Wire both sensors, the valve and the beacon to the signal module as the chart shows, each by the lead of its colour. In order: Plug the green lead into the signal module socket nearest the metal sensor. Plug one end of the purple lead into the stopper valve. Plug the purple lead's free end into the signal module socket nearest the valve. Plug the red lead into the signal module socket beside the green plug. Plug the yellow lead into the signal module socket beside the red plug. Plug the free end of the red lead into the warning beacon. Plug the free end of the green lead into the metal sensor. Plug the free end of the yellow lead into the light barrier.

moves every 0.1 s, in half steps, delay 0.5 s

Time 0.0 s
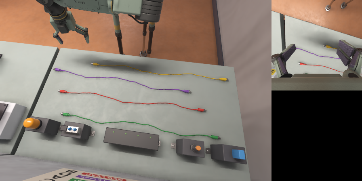C568 R420633373500600500599500514120e510582367

hold
B504500502
B516500506
B532500511
B546501517
B556501521
B561501523
B561501522
B555501520
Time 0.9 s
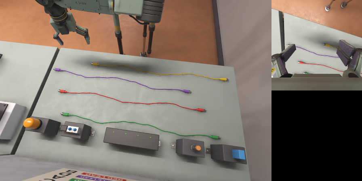C568 R423632367500600499599500515120e512582361

B545501517
B530500512
B514500505
hold
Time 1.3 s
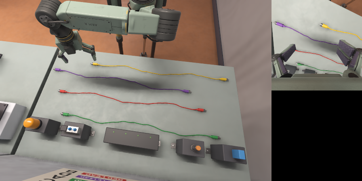C568 R435633339500600500598500521120e525582339

hold
hold
hold
hold
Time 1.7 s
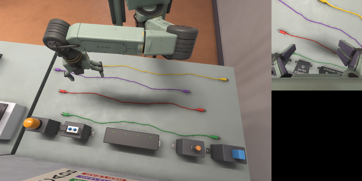C568 R443633322500600500597500525120e533582326

hold
E495502
E476510
E452521
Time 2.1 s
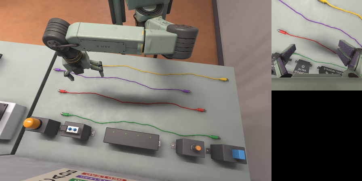C568 R443633323500600500597500525120e532582327

E438527
E446524
hold
hold
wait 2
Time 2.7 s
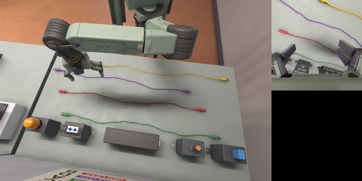C568 R443633323500600500597500525120e533582327

hold
hold
R498500498500498500460
R486504486500490500460e486516486
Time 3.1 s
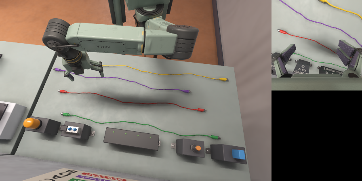C568 R443633323500600500597500525120e533582327

R472510474500482502460e472532474
R463514467503472504460e465540468
R463514465503466504460e466538472
R465512466501464504460e466536476
R465512466501462504460e467536478
R463512467501462504460e468522486
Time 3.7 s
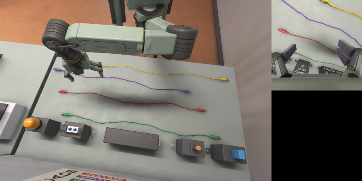C568 R441633321500600500596500529111e530585324

R465512464499462504460e471510492
R467514464499462504468e475500497
R469516464499462504500e475500497
R469516464499462504500e475504497
